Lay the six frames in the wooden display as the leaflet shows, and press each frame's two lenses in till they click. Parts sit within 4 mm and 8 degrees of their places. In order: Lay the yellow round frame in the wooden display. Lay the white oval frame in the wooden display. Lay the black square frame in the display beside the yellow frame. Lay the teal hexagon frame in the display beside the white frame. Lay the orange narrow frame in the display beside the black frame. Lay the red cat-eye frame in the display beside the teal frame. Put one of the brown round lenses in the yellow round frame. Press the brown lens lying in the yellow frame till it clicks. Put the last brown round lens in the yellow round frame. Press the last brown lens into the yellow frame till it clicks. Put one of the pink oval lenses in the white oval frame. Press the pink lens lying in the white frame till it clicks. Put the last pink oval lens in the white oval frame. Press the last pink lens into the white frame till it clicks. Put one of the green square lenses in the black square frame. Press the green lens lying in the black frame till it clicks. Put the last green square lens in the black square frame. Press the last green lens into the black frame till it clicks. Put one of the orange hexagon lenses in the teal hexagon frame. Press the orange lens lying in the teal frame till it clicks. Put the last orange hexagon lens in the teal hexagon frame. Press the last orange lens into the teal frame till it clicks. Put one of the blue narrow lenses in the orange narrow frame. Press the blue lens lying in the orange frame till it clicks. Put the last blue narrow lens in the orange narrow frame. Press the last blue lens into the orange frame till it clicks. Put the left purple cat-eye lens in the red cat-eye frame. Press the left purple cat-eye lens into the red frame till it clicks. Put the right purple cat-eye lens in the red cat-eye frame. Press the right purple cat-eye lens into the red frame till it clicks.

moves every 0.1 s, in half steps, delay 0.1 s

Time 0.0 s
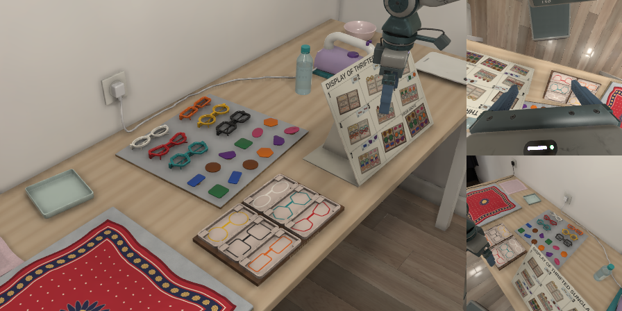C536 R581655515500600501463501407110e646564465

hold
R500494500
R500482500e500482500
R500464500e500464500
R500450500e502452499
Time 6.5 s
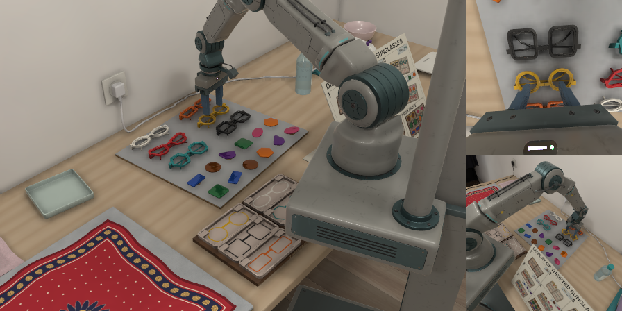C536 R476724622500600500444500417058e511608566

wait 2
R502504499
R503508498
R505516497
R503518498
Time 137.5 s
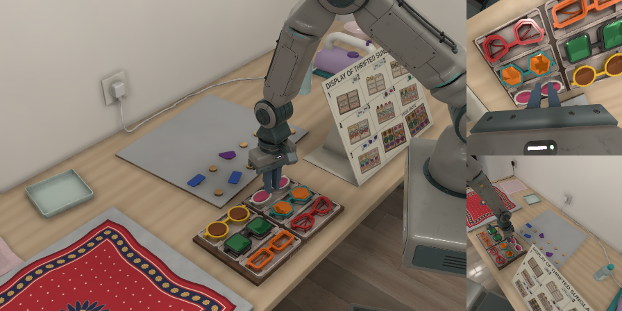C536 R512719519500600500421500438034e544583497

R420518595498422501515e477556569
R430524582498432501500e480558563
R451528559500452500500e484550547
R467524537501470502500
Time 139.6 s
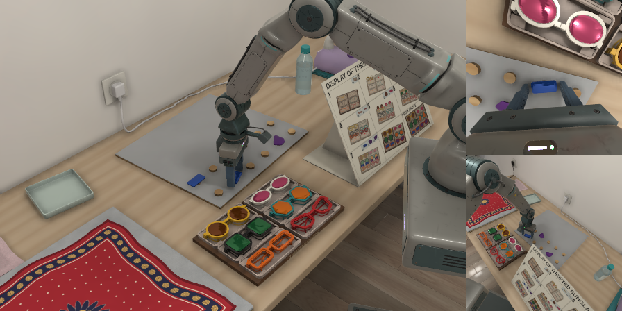C536 R493730541500600500471500404064e537601513

R500500500500498500460
R500500500500500500460
R500500500500500500490
R500500500500500500490
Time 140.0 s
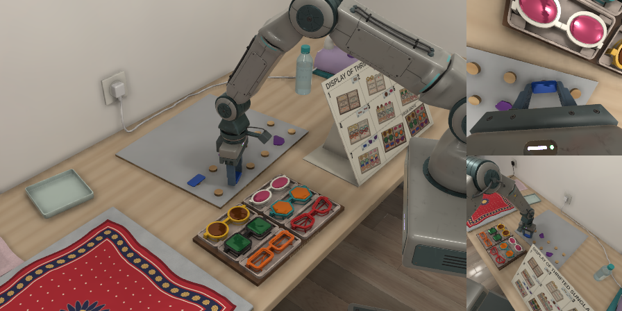C536 R493730541500600500472500404051e537601513

R500500500500500500490
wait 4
R501482497
R502464489500502500500
R508448465500506500500
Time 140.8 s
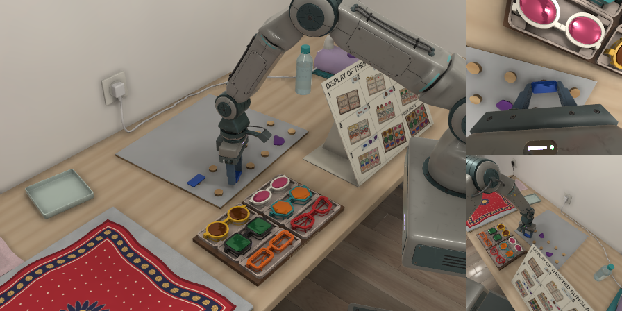C536 R493727541500600500471500404051e538598512

R514444439500510500500
R519458409500516500500
R525480385500520500500
R528496371499522498500
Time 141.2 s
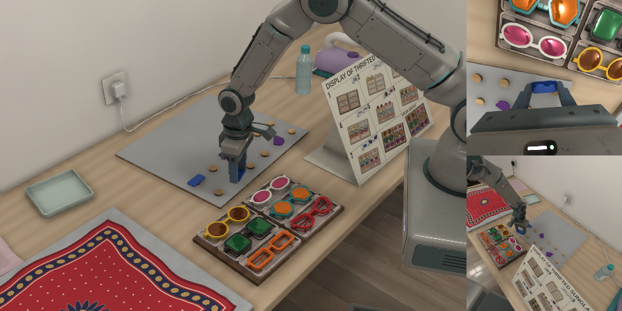C536 R497719523499600500461500408051e541588500

R528500369499522498500
R530500367499522498500
R529500366500522500500
R529500366500522500500
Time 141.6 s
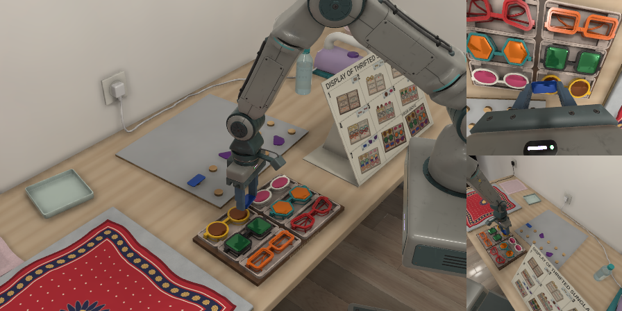C536 R502719496500600500447500415051e542583482

R529500370500522500500
R526502382500520500500
R521504398500518500500
R515508424500512500500
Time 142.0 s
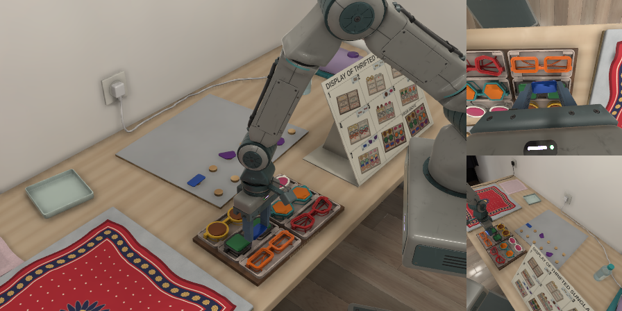C536 R506719471500600500436500424051e544582463

R511514449499508498500
R506516474
R503516491500502500500
R501510497
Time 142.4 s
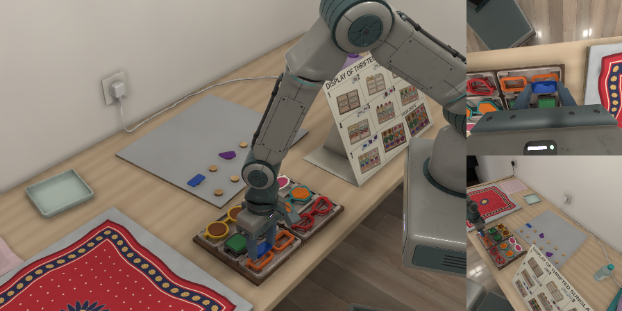C536 R508722464500600500433500426051e544584458

R500506500
hold
R498502501
hold
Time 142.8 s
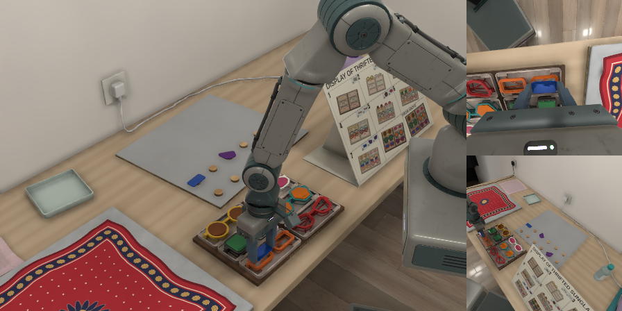C536 R508723464500600500433500426051e544584458

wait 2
R500506500
R497512499
R497516499
R499514498
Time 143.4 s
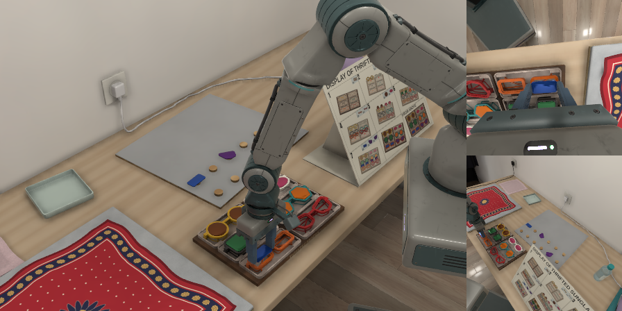C536 R507725464500600500433500426051e542586458

R502510499
R500504500500500500510
R501500502500500500509
R501500502
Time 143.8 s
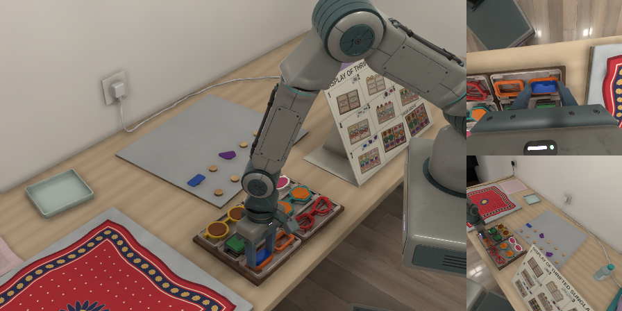C536 R507727464500600500433500426061e542587458

hold
hold
hold
hold
R500492500
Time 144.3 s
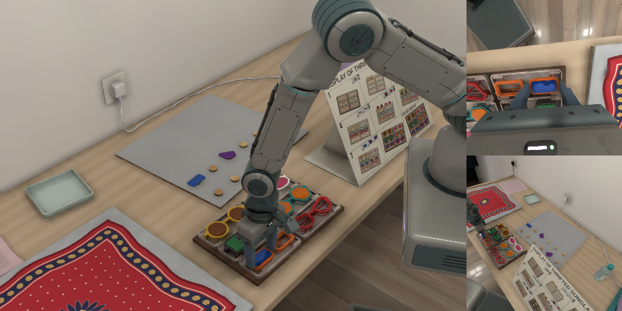C536 R507727464500600500433500426060e542587458

R500486500
R500484500
R500488500500500500460
R500494500500500500460
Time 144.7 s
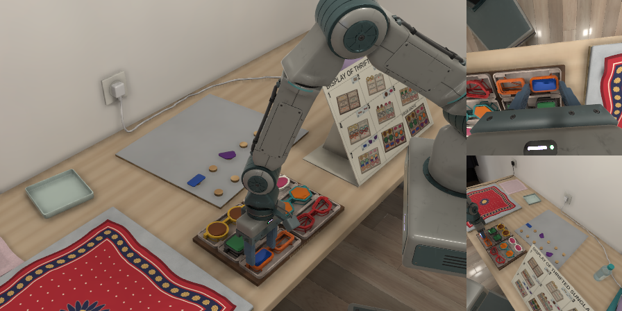C536 R507724464500600500433500426045e543585458

R500500500500500500468
R500506500
R500510500
R500514500
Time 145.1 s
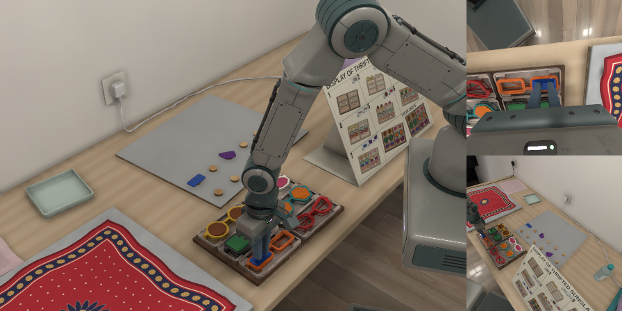C536 R507725464500600500433500426013e543586458

R500518500
R500522500
R500526500
R500528500
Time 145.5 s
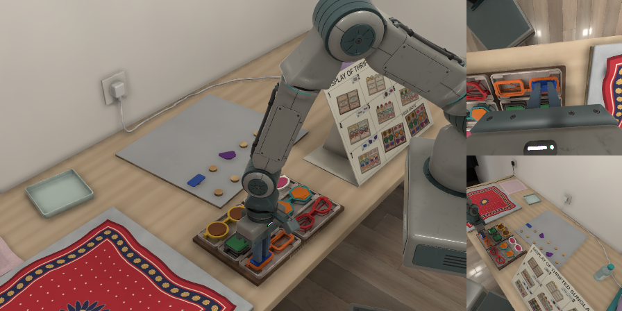C536 R507727464499600500433500426013e541587458

hold
hold
R501508502
R499490503
R492466513
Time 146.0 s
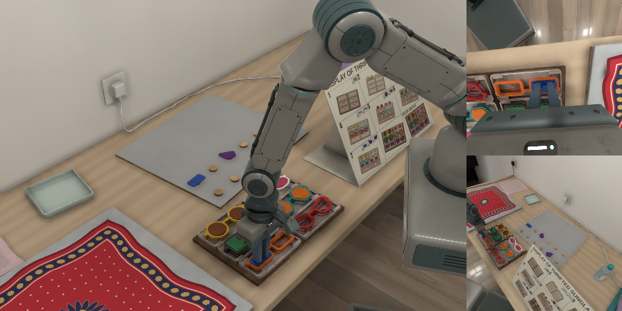C536 R507726464500600500433500426013e542587458

R485448527
R467458557498498501500
R452482585500496500540
R439498608499496498540
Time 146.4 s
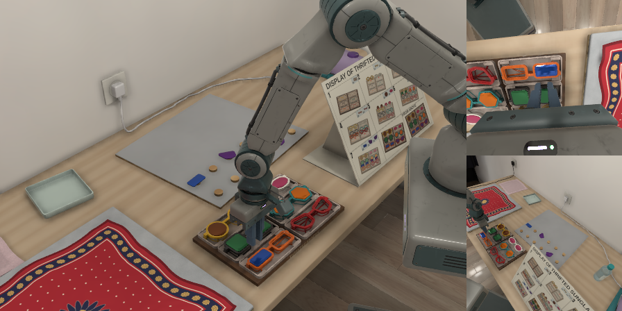C536 R501719475500600500434500425022e543583465

R434502616500496500540
R431500621500496500512
R431500621500494500500
R430502619e472544565
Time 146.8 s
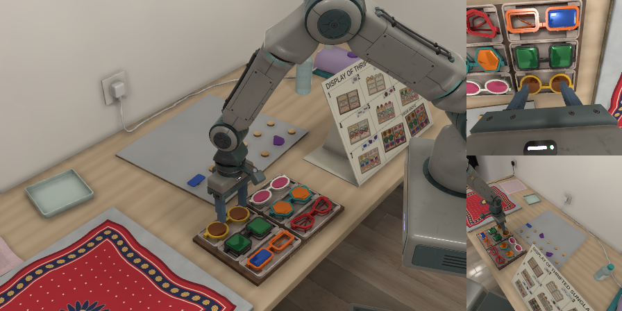C536 R488719499501600500436500423064e537590480

R432504620501496502500e473550563
R431508618501494502500
R433512617
R439520605498496501500
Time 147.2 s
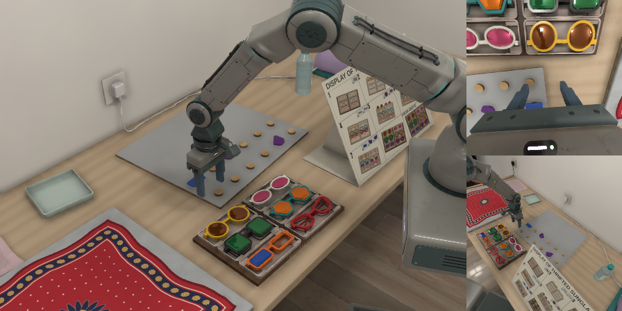C536 R474720524500600500439500421064e532602494

R450526586
R466526560501498502500
R477522538501498502500
R490514517
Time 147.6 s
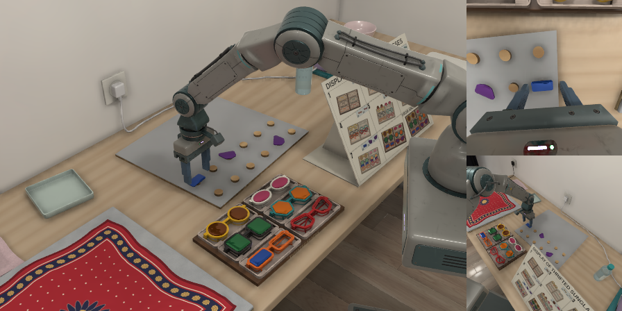C536 R467725538500600500440500420064e529614504

R496508505
R500504500
hold
hold
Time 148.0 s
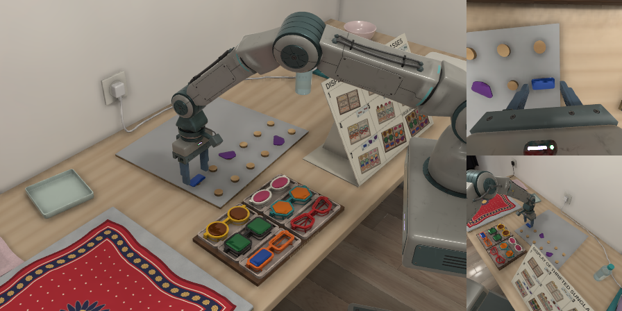C536 R466726538500600500440500420064e528615504

hold
R501508502
R502516503
R502520503
R499516503
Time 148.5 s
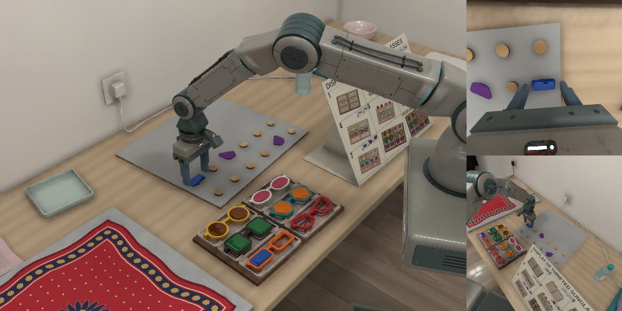C536 R467728539500600500440500420064e528617505

R500512500
hold
hold
R500500500500500500460
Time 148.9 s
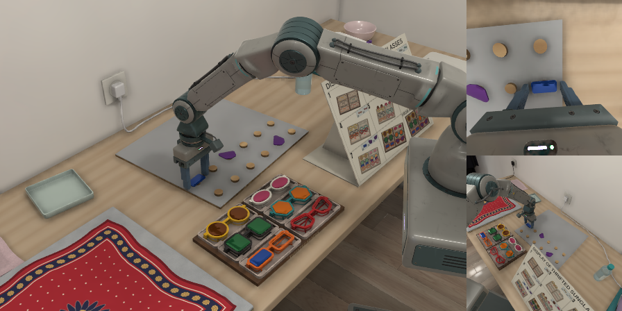C536 R467730539500600500440500420064e528618505

R500500500500500500460
R501500502500500500460
R501500502500500500490
R500500500500500500490
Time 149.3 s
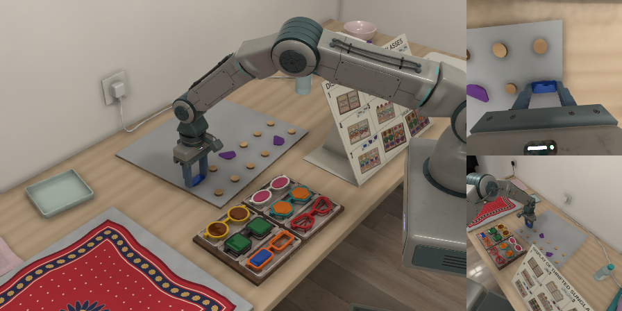C536 R467730539500600500440500420051e528618505

R500500500500500500490
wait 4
R502482496
R508464490
R523446474
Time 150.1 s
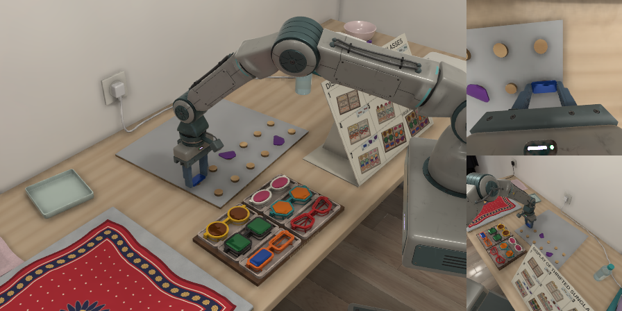C536 R467728539500600500440500420051e529615504

R543444453500502500500
R565460428500504500500
R583482409501504497500
R591496400501504497500
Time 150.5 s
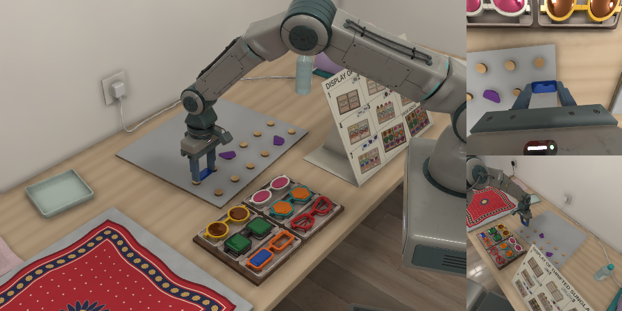C536 R477719527499600500439499421051e534598496

R592498397499504498500
R594498396499506498500
R595500398500506500500
R593500399502506499500
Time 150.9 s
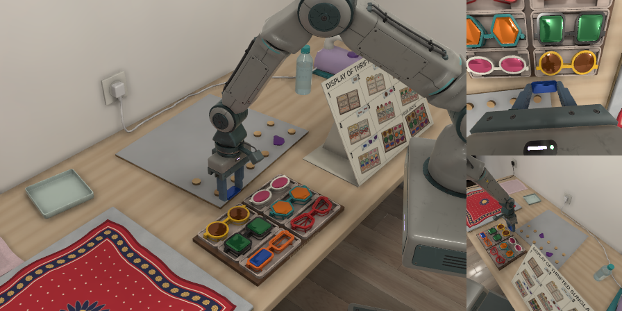C536 R495719506500600500436500423051e540585484

R591500400
R586500406499504498500
R576504416499504498500
R557508438
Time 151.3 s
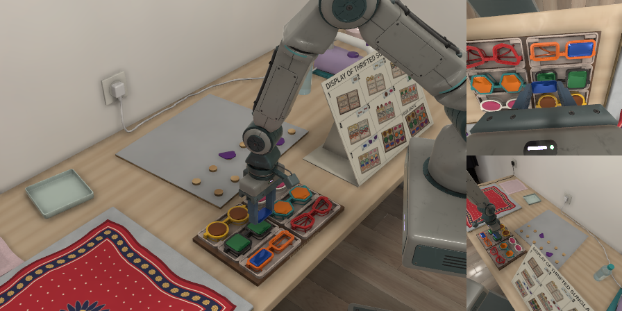C536 R513719486500600500434500425051e545579474

R538512459500502500500
R520516479
R509516492
R501512497
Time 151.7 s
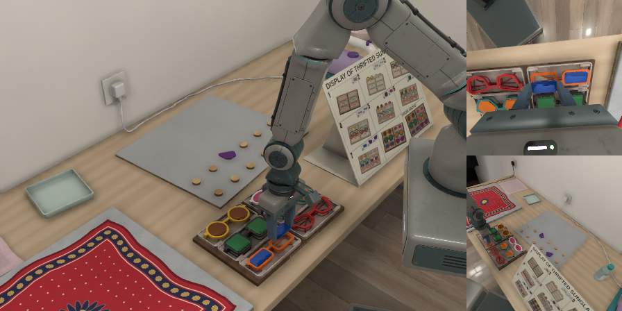C536 R520722478500600500433500426051e545580471

R500508500
hold
hold
R500500500
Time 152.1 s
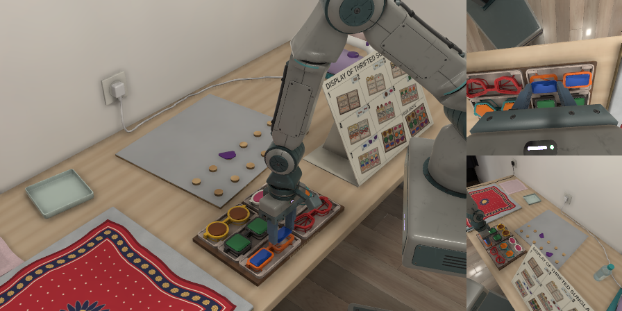C536 R520723478500600500433500426051e544580471

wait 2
R502506499
R502512499
R503516501
R501514502
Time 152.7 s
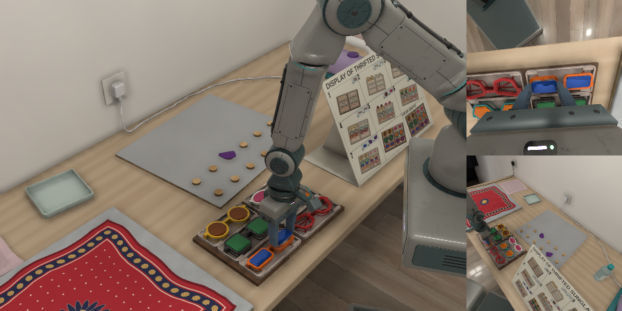C536 R520725477500600500433500426051e543582472

R500510500
R500504500500500500510
R500502500500500500509
hold
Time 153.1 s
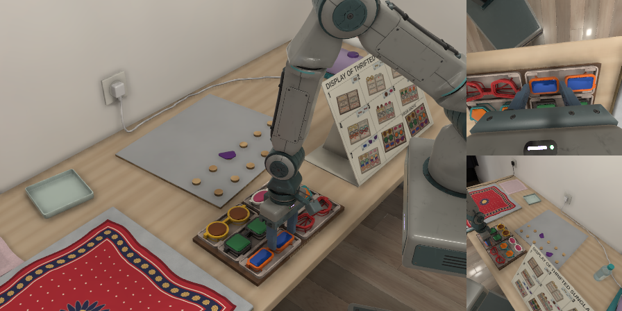C536 R520727478500600500433500426060e542583472

R500500500
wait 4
R500492500
R500486500
R500484500
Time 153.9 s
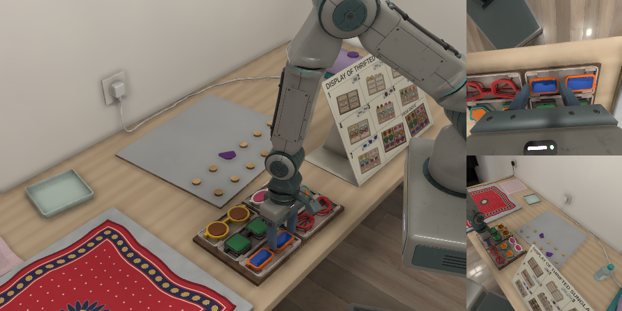C536 R520726477500600500433500426060e543582472

R500490500
R500494500
hold
hold
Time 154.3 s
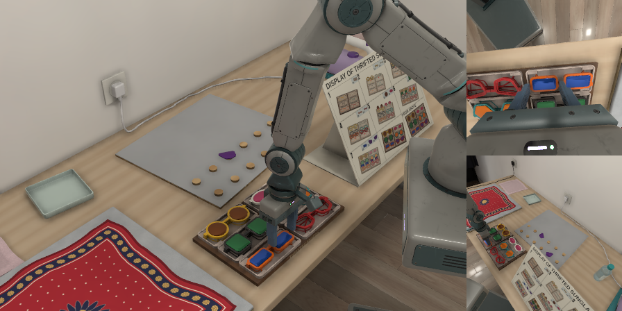C536 R520724477500600500433500426060e544581471

R500500500500500500460
R500500500500500500460
R500502500500500500471
hold
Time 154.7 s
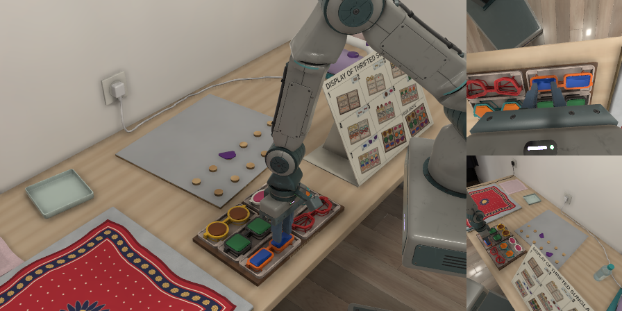C536 R520724477500600500433500426017e544581471

hold
R500504500
R500508500
R500514500
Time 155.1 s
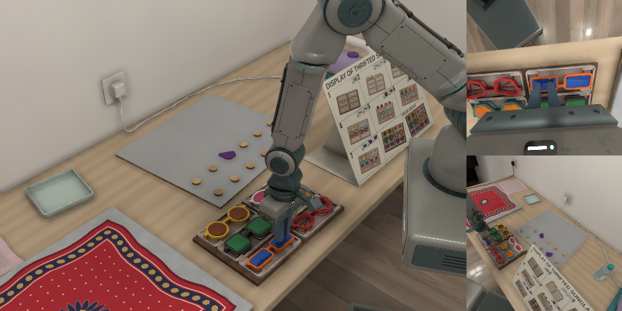C536 R520725477500600500433500426013e543582472

R500518500
R501522502
R501526502
R501526502
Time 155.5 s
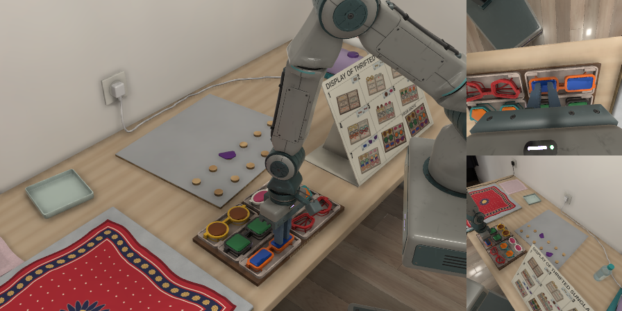C536 R520727477499600500433499426013e542583472

hold
hold
R501508502
R499490503
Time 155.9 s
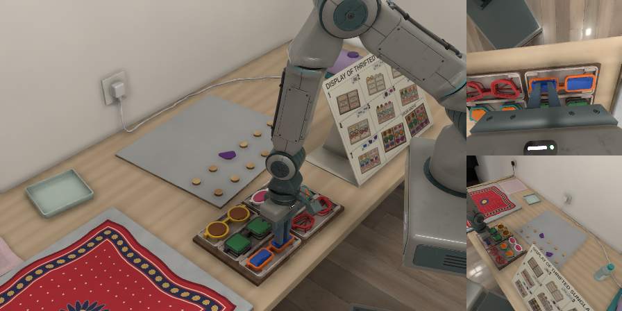C536 R520727477499600500433499426013e542583472

R496466512499502498500
R491448528500506500500
R478458559500510500500
R466482587500514500540
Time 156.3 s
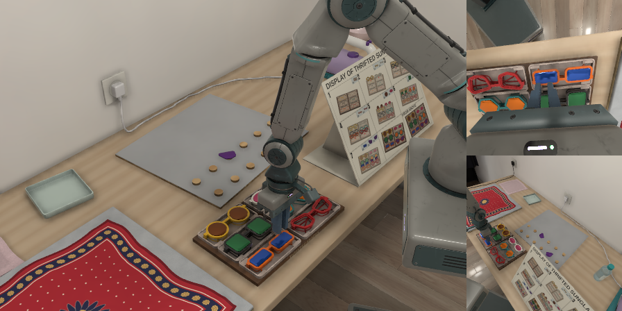C536 R518719483500600500430500429013e546578474

R457498613500520500540
R453500625500522500539e479524558
R450500627500522500500e479528558
R450500627500522500500
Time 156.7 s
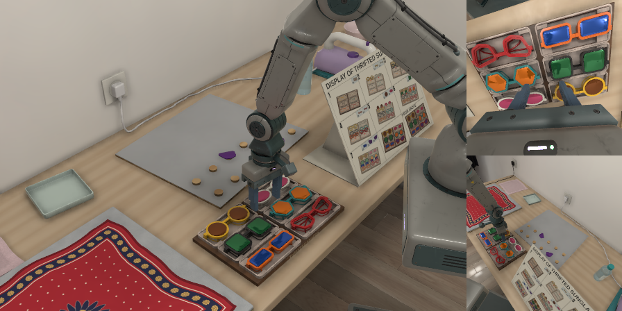C536 R509719508500600500420500439060e543582486

R451502629500522500500
R451502629500522500500
R450502627501524502500
R450504627501524502500
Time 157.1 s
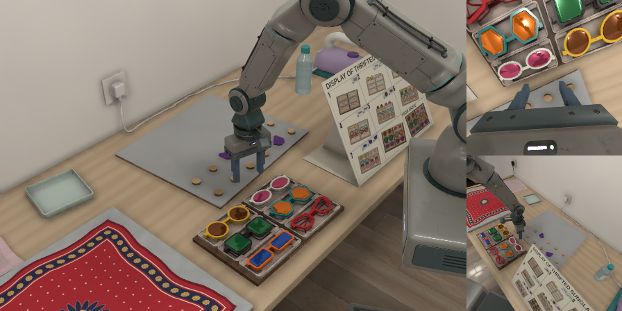C536 R499719534500600499412500453060e539590499

R450508627501522502500
R452514623500520500500
R457520610500518500500
R465526590501516502500
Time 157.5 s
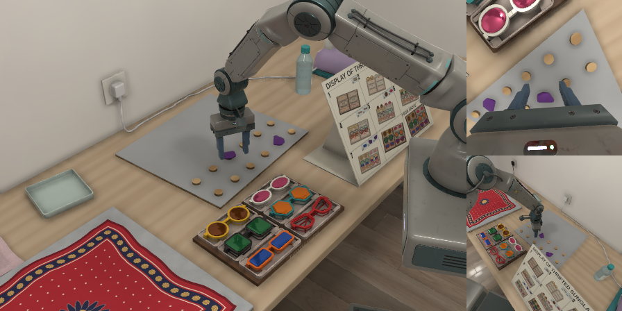C536 R490721560501600499406500467060e535604512

R476524563501512502500
R485520537501508502500
R493514517
R496510505
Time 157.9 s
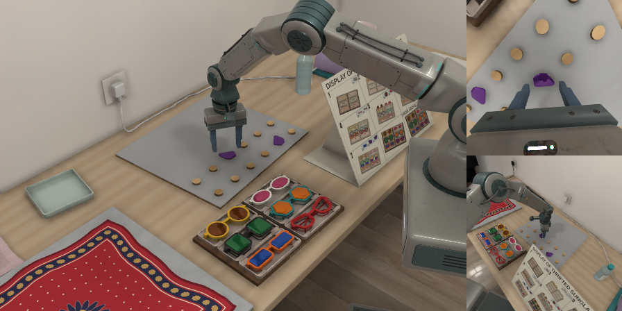C536 R487726569500600500404500473060e534613518

hold
hold
hold
R502508499
R503516498500498500500
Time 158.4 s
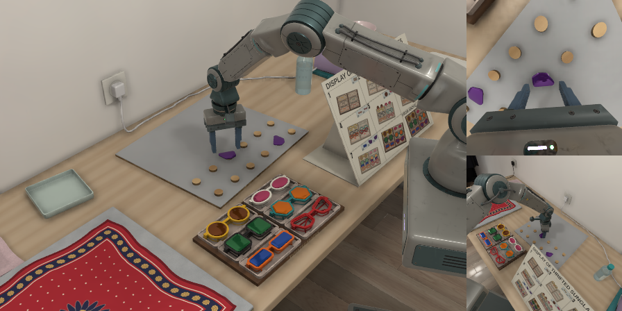C536 R487726569500600500404500473060e534614518

R502520499
R500518500
R501512502
hold
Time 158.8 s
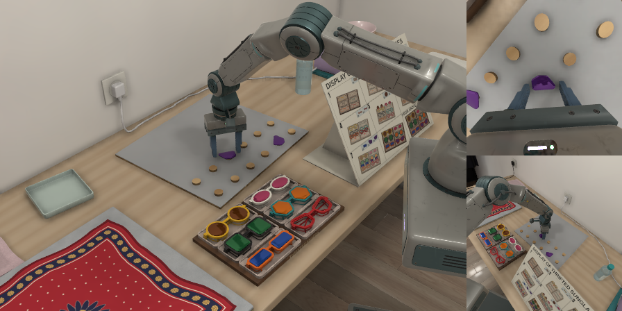C536 R487730569500600500404500472060e534616519

hold
R500500500500500500460
R500500500500500500460
R500500500500500500460
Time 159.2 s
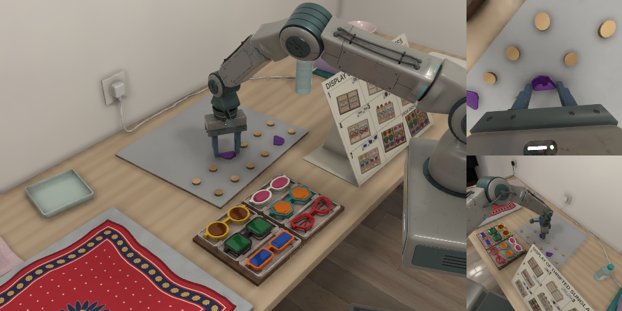C536 R487730569500600500404500472047e534616519

R500500500500500500490
R500500500500500500490
R500500500500500500490
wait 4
R502482496
R506462488500498500500
R520444466500496500500
R539444441500492500500
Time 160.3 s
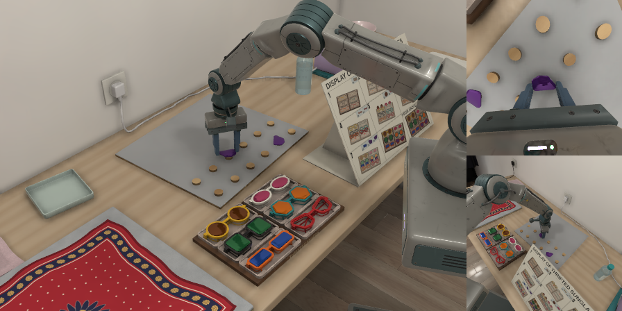C536 R488725568500600500404500471047e535609516

R558462411500488500500
R571484392499486498500
R578498380499484498500
R579498379501484497500
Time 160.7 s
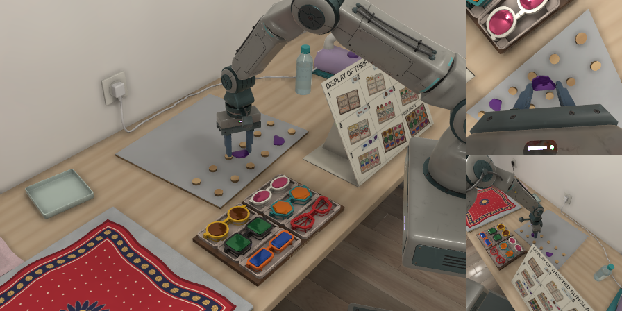C536 R500719549499600500407499463047e540592506

R579498379501484497500
R579500379499484498500
R578500378499484498500
R578500380500484500500
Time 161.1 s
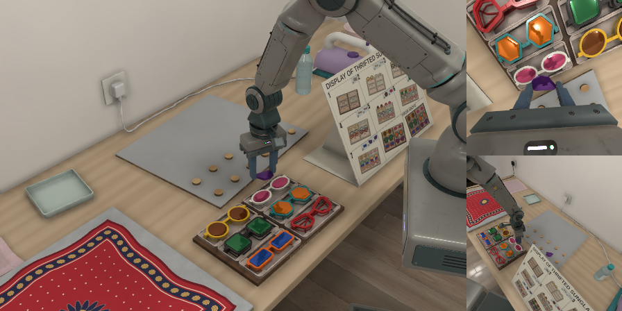C536 R515719524500600500412500453047e546581496

R574500385500484500500
R569502396499486498500
R555506421499490498500
R537512445499492498500
